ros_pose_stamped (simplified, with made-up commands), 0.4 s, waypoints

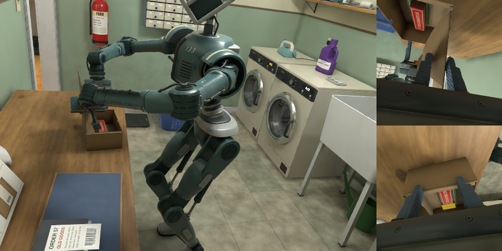R 447 -116 884, 0 34 -94, -100 -2 0, 60. L 513 91 964, 1 -79 -62, 100 0 1, 25. Base. Camera 585 1139 1463, -38 -81 -45, -92 36 14
right_pose: {position: {x: 0.4466, y: -0.1156, z: 0.8844}, orientation: {x: -0.702, y: 0.691, z: 0.123, w: 0.123}}
right_gripper: {position: 0.0595}
left_pose: {position: {x: 0.5126, y: 0.0909, z: 0.9644}, orientation: {x: 0.637, y: 0.636, z: -0.306, w: 0.312}}
left_gripper: {position: 0.0247}
base: {forward: 0.0000, left: 0.0000, turn_left: 0.000}

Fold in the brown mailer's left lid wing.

right_pose: {position: {x: 0.4465, y: -0.1155, z: 0.8755}, orientation: {x: -0.702, y: 0.692, z: 0.120, w: 0.117}}
right_gripper: {position: 0.0597}
left_pose: {position: {x: 0.5047, y: 0.1233, z: 1.0620}, orientation: {x: 0.675, y: 0.675, z: -0.181, w: 0.237}}
left_gripper: {position: 0.0457}
